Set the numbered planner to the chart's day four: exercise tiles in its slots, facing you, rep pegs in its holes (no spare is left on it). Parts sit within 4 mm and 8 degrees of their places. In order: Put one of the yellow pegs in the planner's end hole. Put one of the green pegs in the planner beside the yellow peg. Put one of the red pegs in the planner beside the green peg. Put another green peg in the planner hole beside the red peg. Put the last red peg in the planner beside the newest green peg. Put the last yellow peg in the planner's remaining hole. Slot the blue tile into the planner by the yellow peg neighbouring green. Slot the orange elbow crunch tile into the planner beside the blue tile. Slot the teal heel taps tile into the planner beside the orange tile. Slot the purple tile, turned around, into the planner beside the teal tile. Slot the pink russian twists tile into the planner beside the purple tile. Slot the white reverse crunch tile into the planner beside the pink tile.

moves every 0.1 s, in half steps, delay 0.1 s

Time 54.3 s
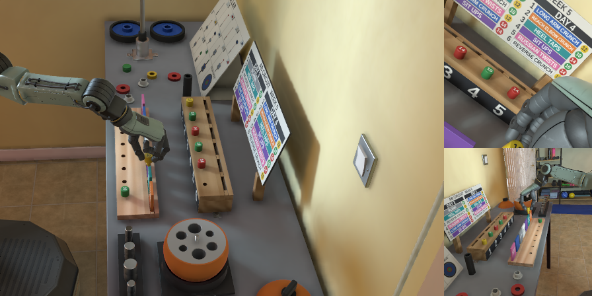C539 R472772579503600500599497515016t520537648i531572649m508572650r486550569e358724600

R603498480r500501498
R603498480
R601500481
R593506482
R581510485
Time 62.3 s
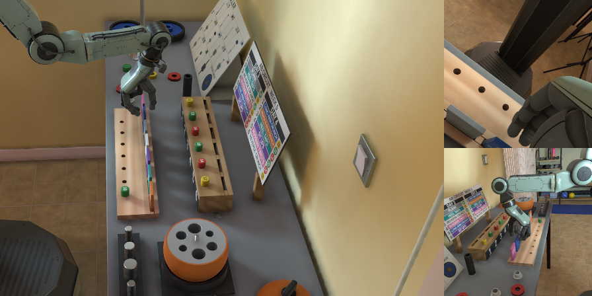C539 R458784651531595505406531485029t520532649i530580650m508580650r486548579e390713624

R500526500t500504500i500496500m500495500
R499514498t500504500i500496500m500495500
Rt500504500i500496500m500495500
R500500500t500504500i500496500m500495500
Rt499504500i500496500m500495500
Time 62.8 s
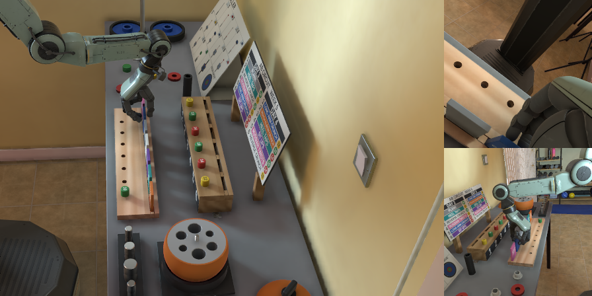C539 R458790651531595505406531485016t520538649i531574650m508572650r486548579e391712624

Rt499504500i500495500m500495500
Rt500504500i500495500m500495500
Rt500499500i500495500m500499500
Ri500495500
Rt500506498i500499499m500497498
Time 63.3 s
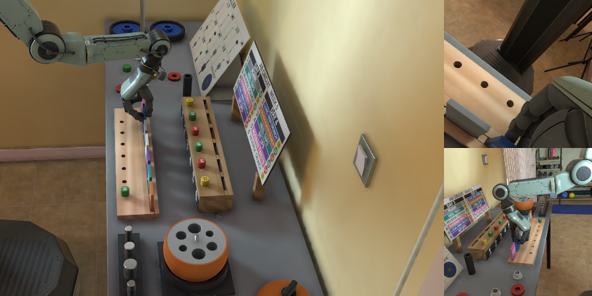C539 R458790651531595505406531485008t520541649i531568650m509567651r486548579e391712624

Rt501515496i499497498m499493497r500501498
Rt502521493i498494497m499491496r500500496
Rt502520494i498492497m499490496
Ri498491497m499489495r500500497
Rt502518494r500500497
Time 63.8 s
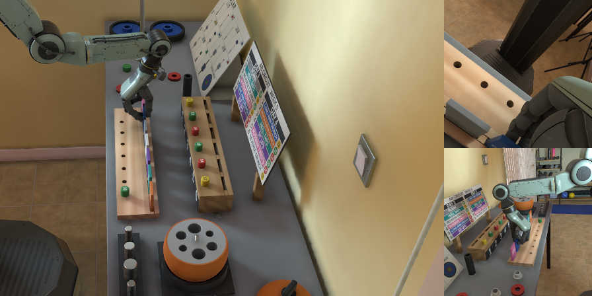C539 R458790651531595505406531485004t519544648i530567650m508567650r486548576e391712624

R500498500r500500497
R500490500r500501497
R502478499r500501497
R503466501
R507458501501502497500r500501497
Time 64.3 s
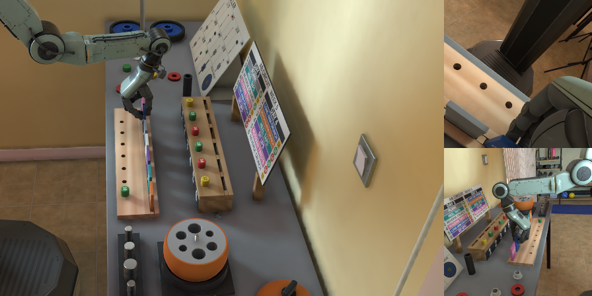C539 R458787651531595505406531485004t519544648i530567650m508567650r486549571e390712624

R519454503505512496500
R528452505509524496500
R533460505513540501500t502516494r500502498
R532470503519554507500
R528476505520558511500
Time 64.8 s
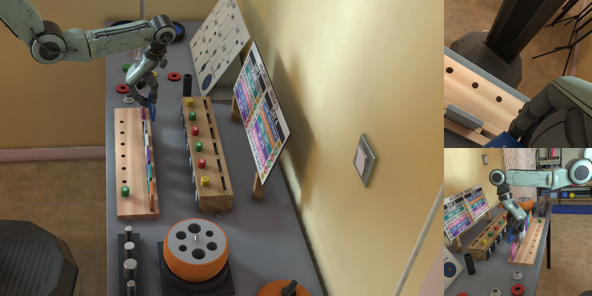C539 R463775652533594505406533505003t520545648i530568650m508567650r486551568e393711623

R525480506518560511500
R524482509518560510500
R524484509518560510500
R524486509516560510500
R522490510516560510500
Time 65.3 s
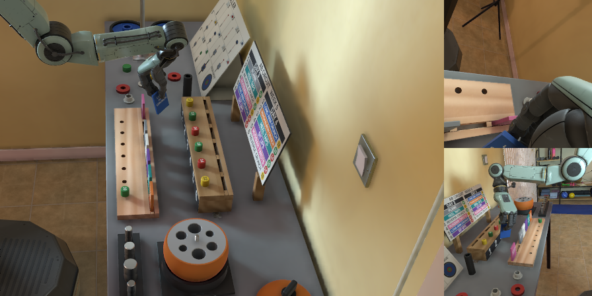C539 R471770655526596504423519561003t520545648i530568650m508567650r486552567e399709618

R522492510513560509500
R520492511513560509500
R521492512512562508500t501515495i499490496
R519494513510562508500
R519494513509562509500
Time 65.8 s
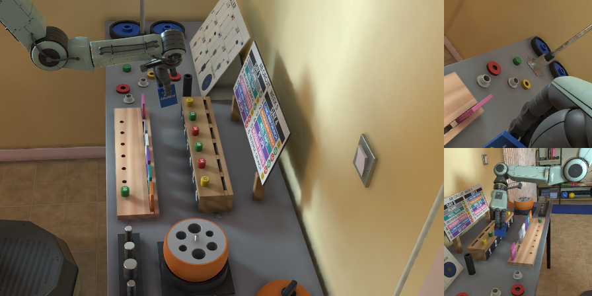C539 R477767658518598503470503595003t520545648i530568650m508567650r486552567e396711614

R522496514508562507500
R522496514508562507500
R520496515506562508500
R520496515503562507500
R521498517503562507500
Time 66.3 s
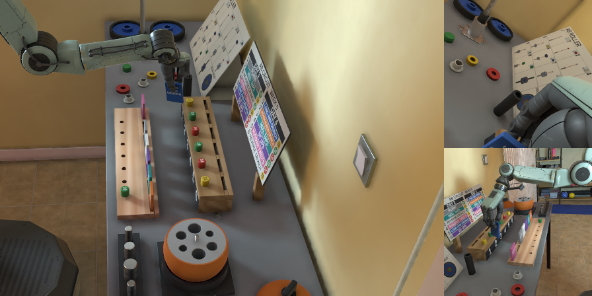C539 R482765662509600502530496595003t519545648i531567650m508567650r486552567e389715613

R523498516501562508500
R523498516501560506500
R523496516500558504500
R524496515498558505500
R529496516496556506500
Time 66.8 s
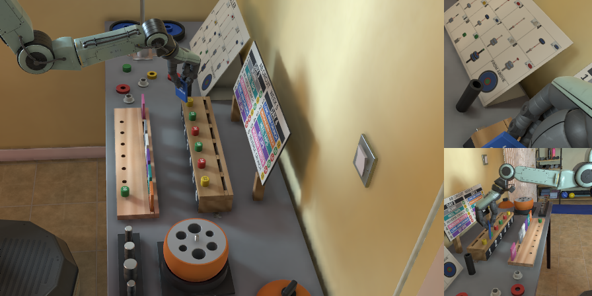C539 R488765666501600501578499563003t519545648i531567650m508567650r486552567e385716617

R532498517496556506500
R539498518497550503500
R552496518496536502500
R564502515496522502500m499488494
R567516514
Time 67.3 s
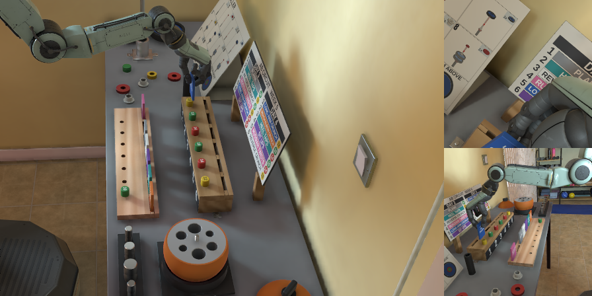C539 R499764671496600500598504519003t519545648i531567650m508567650r486552567e394710626

R554526508
R528530503
R506524499
hold
hold
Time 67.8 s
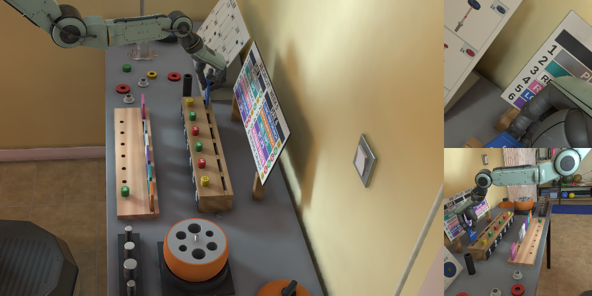C539 R510770673495600499599505515003t519545648i531567650m508566650r486552567e405701630

hold
hold
R501508502499496503500
R501512502498494505500
R500512500
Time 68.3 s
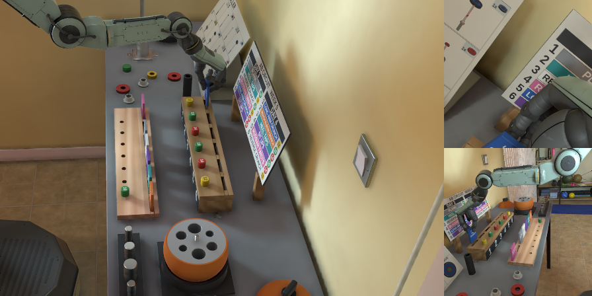C539 R510771673494600499598506517003t519545648i531567650m508566650r486552567e406701630

R500512500
R499514498
R500514500
R500518500
R500518500
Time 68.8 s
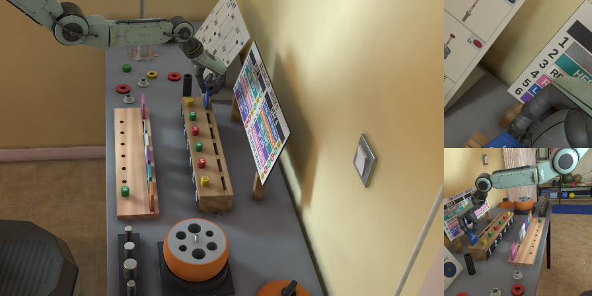C539 R510775673493600498598507518003t519545648i531567650m508566650r486552567e407700631

R500516500
R500512500
R500506500
hold
hold
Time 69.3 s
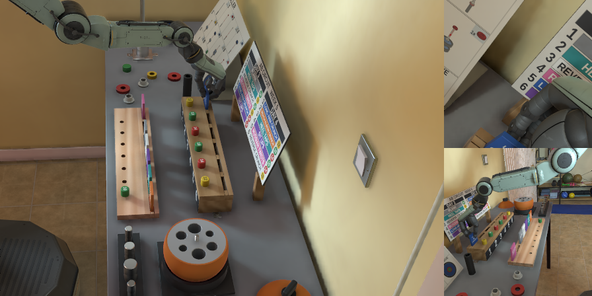C539 R510779673493600498598507518003t519545648i531567650m508566650r486552567e408699631

Rt501511497i498492497m499491495
Rt500504499i499497499m500497498
Rt500499500i500501500m500501500
hold
Ri500501500m500501500
Rt500499500i500501500
Rt500497500i500503500m500503500
Rt500492500i500507500m500508500r500498504
Rt500491500i500508500m500510500r500497507
Rt500494500r500497508
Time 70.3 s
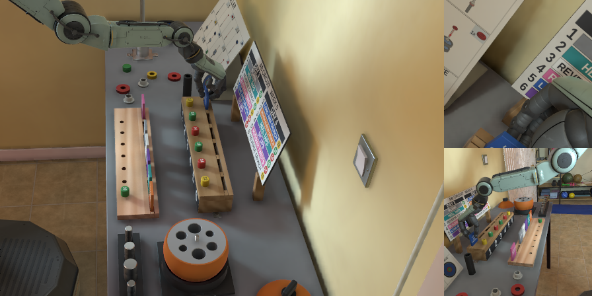C539 R510779673493600498598507518016t519538648i531573650m508573650r486551569e408699631

Ri500503500m500503499r500498507
R500500500r500499506
R500498500
R500488500
R499476498
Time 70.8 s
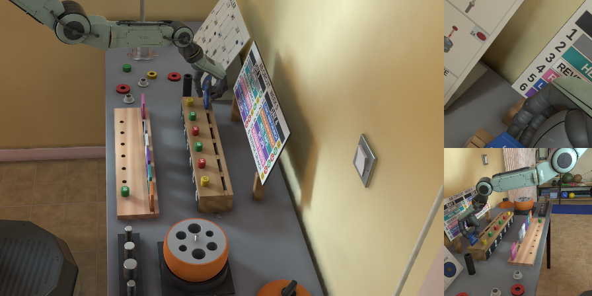C539 R510778673493600498598507518025t519534648i531578650m508578649r486548579e408699631

R498456496
R495442489
R485450456
R474468424
R467490403
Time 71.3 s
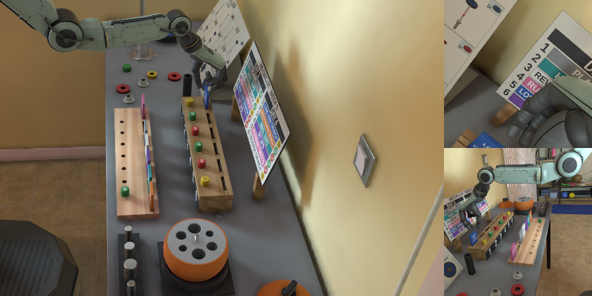C539 R508766666494600498598507518025t519534648i531578650m508578649r486548579e404704628

R466502395500500500500
R466508395
R466510395499502498500
R464510396501502497500
R464508396
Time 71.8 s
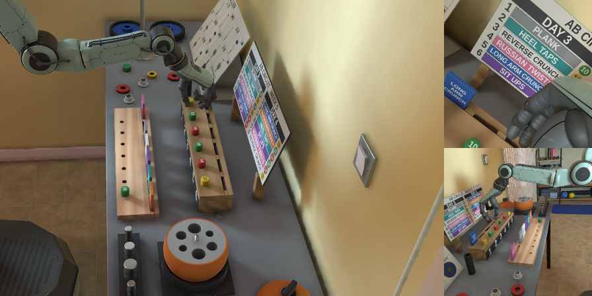C539 R499767638495600499598505518025t519534648i531578650m508578649r486548579e390715614

R464508396499500498500
R464508396
R465508397499502498500
R467508397
R467508397500502500500
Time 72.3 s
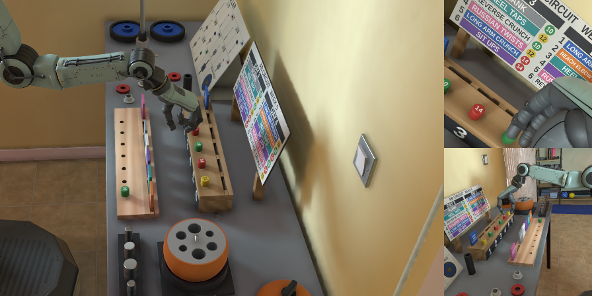C539 R489769609498600500599502517025t519534648i531578650m508578649r486548579e377720604

R465508397499502498500
R465508397
R465508397499500498500
R467508397
R466514399500502500500
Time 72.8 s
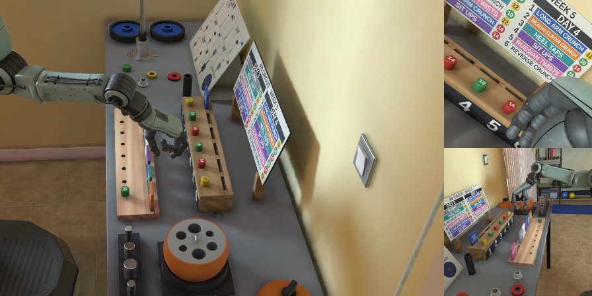C539 R479771579500600500599500516025t519534648i531578650m508578649r486548579e369722597

R470526413
R476538427
R486540454
R494534481
R498520496
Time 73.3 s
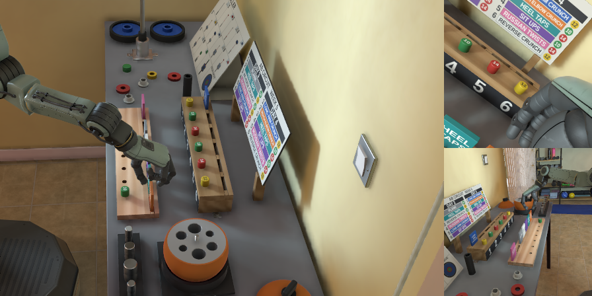C539 R473779560500600501599500515025t519534648i531578650m508578649r486548579e368722592

hold
R501500502
hold
R500502500i500498500
R500510500t500504501i500495500m500496501
R499522503i500495500
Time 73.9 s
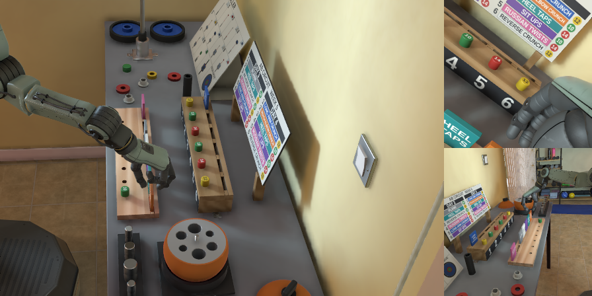C539 R473781560500600500599500515025t519534648i531578650m508578649r486548579e368722592

R499530503t500504500i500494500m500495500
R500532500t500506500i500494500m500494500
R500524500t500506500i500494500m500494500
R500514500t500505500i500494500m500495500
R500508500t500505500i500494500m500494500
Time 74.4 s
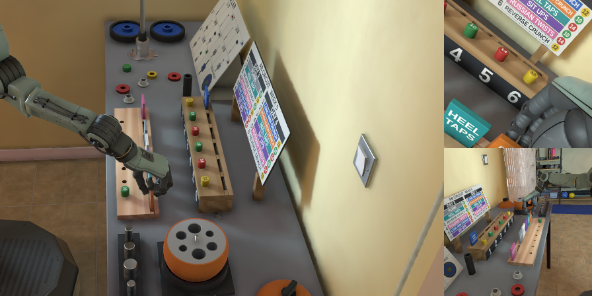C539 R473788560500600500599500515010t519541649i531569650m508570650r486548579e369722591

R500502500t500501500i500499500m500494500
Rm500494499
Rt501509497i499495498m500498498
Rt502517494i498491497m499496496r500501497
Rt502523492i498489496m499493495r500500496
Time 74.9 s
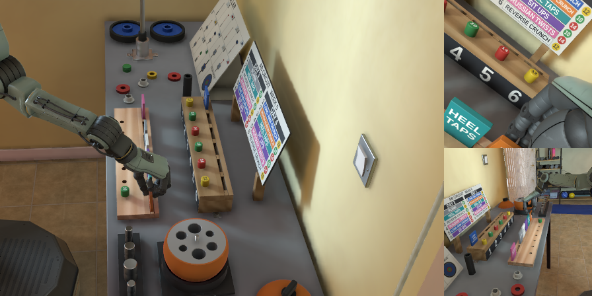C539 R473789560500600500599500515005t519542649i531566650m508565651r486548579e369722591

Rt502521493i497489496m499491496
Rt502520493r500500497
R500490500r500500497
R500478500r500500497
R504462500r500501497
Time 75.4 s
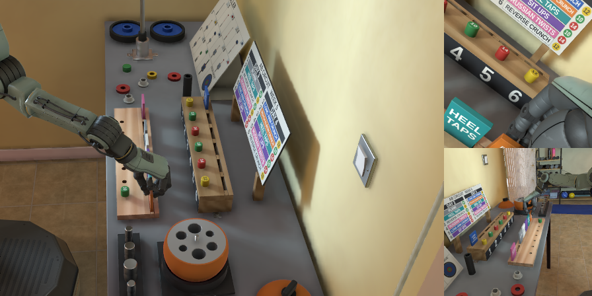C539 R473788560500600500599500515003t519544649i531566650m508566650r486548574e369722592

R509446500r500501497
R524428505
R539418513r500501497
R546428539
R546446567
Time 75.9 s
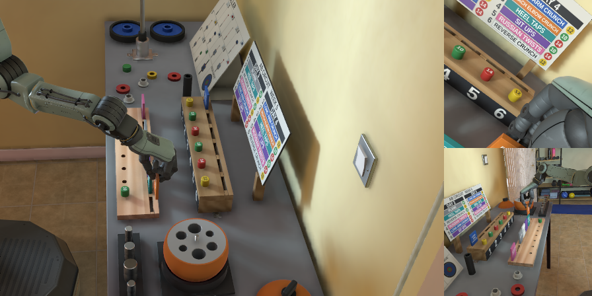C539 R478772562500600500599500515003t519544649i531565650m508566650r486550570e372721591

R534468590m499491495r500502499
R525484600
R521496605
R519498606
R518500604
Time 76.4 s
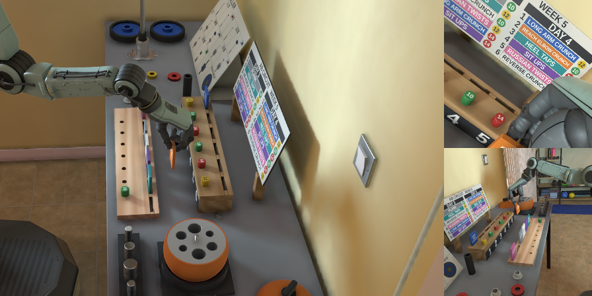C539 R487764586500600499599500515003t519544649i531565650m507566650r486552568e376720597

R518500604
R519500606
R519500606
R519500606
R521498605
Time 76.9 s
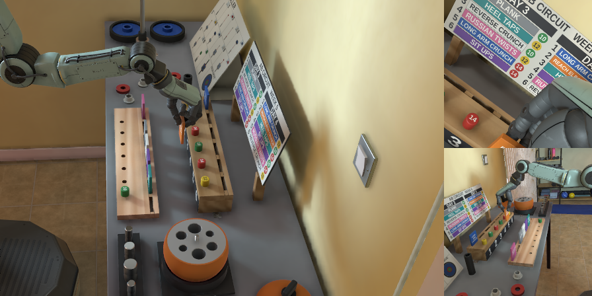C539 R492764615499600499599501515003t519544649i531565650m507566650r486552568e378720605

R521500605
R524498603
R536498595
R552500586
R566508558
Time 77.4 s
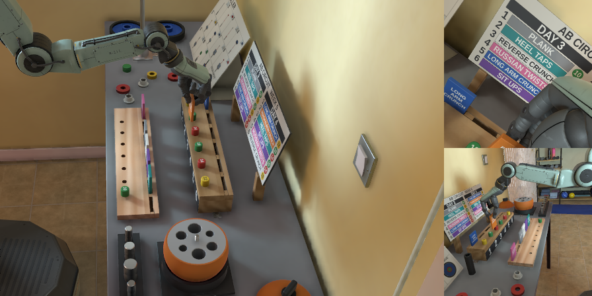C539 R499764644500600499599501515003t519544649i531565650m507566650r486552568e387716615

R571518527
R550526508
R522528499
R505520496
hold
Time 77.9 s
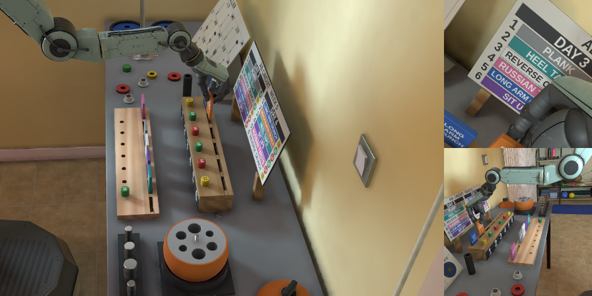C539 R513770653499600500599501515003t519544649i531565650m507566650r486552568e402707621

hold
hold
hold
Rt502519493i498488495m500492496
R497502499502500499500
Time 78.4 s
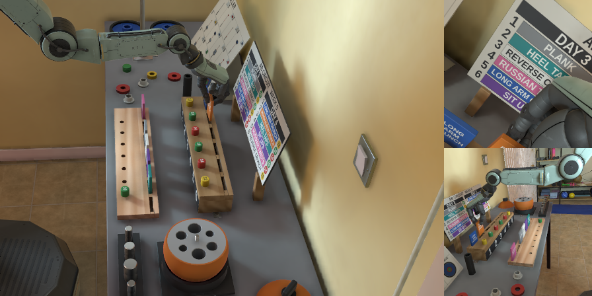C539 R513770653500600500599500515003t519544649i531565650m507566650r486552568e402707620

R497506499505502498500
R498510501505504498500
R500510500
R500510500
R499512498
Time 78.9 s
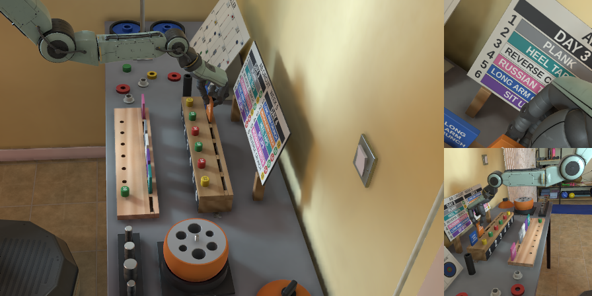C539 R513772653501600503599498514002t519544649i531564650m508567650r486552568e400708620

R500516500
R500518500
R498520501
R500516500
R500510500
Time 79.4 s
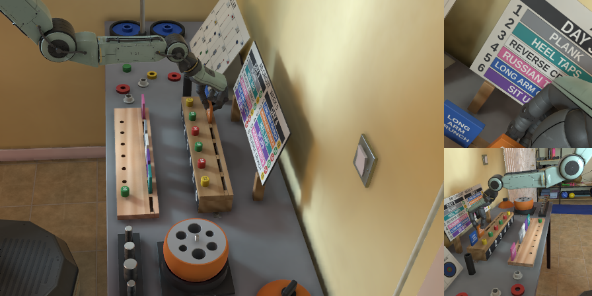C539 R513777653501600503599499513003t519544649i531565650m508566650r486552568e401707620

R500504500
hold
hold
Rt501511497i498493498m500495498
Rt500501500i500499500m500499500
Rt500499500i500501500m500501500
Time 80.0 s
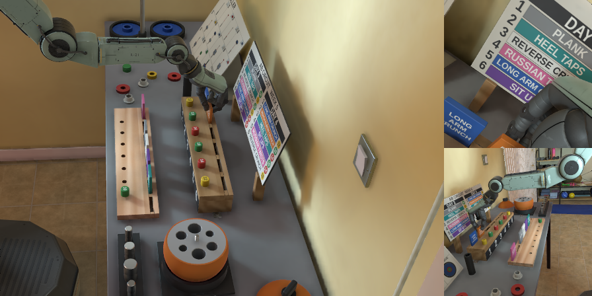C539 R513778653501600503599498513003t519544649i531565650m508566650r486552568e401707620

hold
Rt500500499i500501499m500501499
Rt500499500i500501500m500501500
Rt500496500i500505500m500505500
Rt500492500i499510500m500508500r500498505
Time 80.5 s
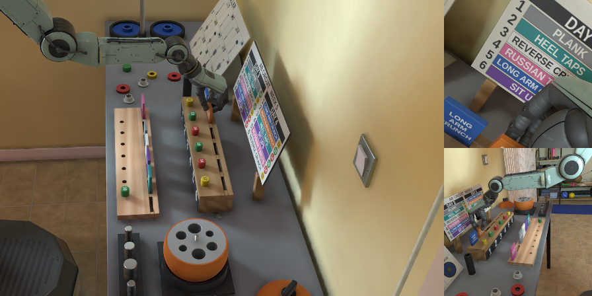C539 R513778653501600503599499514007t519542649i532567650m508568650r486552568e401707620

Rt500492500i499510500m500509500r500499506
Rt500496500r500499506
Ri500503500r500499506
Rr500498505
R500496500r500498505
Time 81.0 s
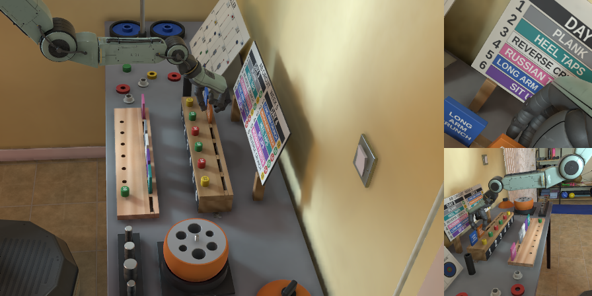C539 R513778653501600503599498514025t519534649i531578650m508578650r486550575e401707620

R499486498
R499470498
R498454496
R488450483
R471460454500500500500
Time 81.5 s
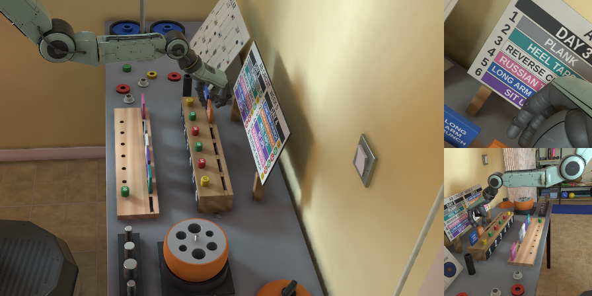C539 R513772653501600503599498514025t519534649i531578650m508578650r486548580e400708620

R458476427
R451494415
R449506411498498501500
R449510411
R449512411
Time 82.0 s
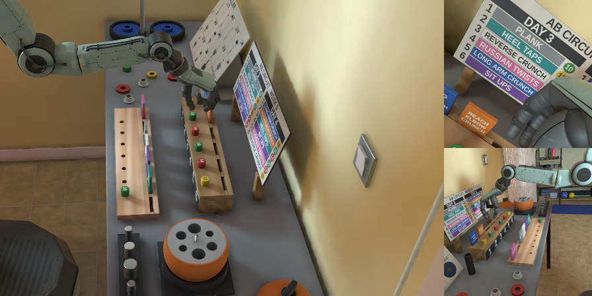C539 R502766634502600503599497514025t519534649i531578650m508578650r486548580e387716611

R447512412497500503500
R447510412
R449510411499498503500
R450510413
R450510413496500502500
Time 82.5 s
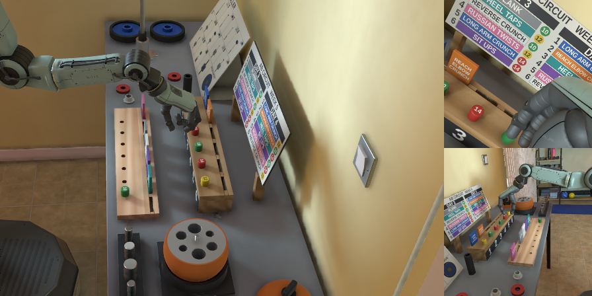C539 R488769609501600502599499515025t519534649i531578650m508578650r486548580e373722603

R450512413496500502500
R450514413
R453522420
R462536434
R473542455
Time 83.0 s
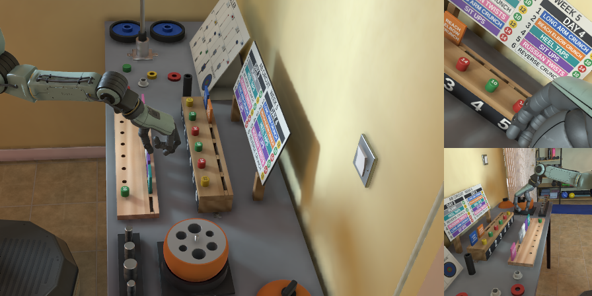C539 R474773585501600501599499516025t519534649i531578650m508578650r486548580e362724599

R488538477
R497526493
R499512498
R500502500
hold
